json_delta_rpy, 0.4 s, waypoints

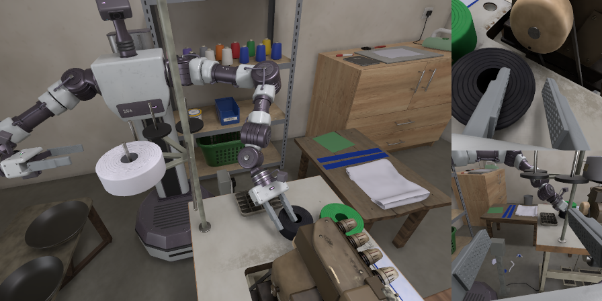R 458 -156 266, -10 99 -7, 96 11 27, 104. L 690 415 49, 78 25 -57, 30 -95 -2, 42. Camera 1061 187 625, -80 13 -59, 21 98 -6

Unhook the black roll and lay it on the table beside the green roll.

{"right": {"position": {"x": 1.4, "y": 2.7, "z": 0.0}, "rotation": {"roll": -0.1, "pitch": 0.0, "yaw": 0.0}}, "left": {"position": {"x": -1.5, "y": 3.9, "z": 15.8}, "rotation": {"roll": 0.0, "pitch": 0.5, "yaw": -0.3}, "grip": 0.66}}
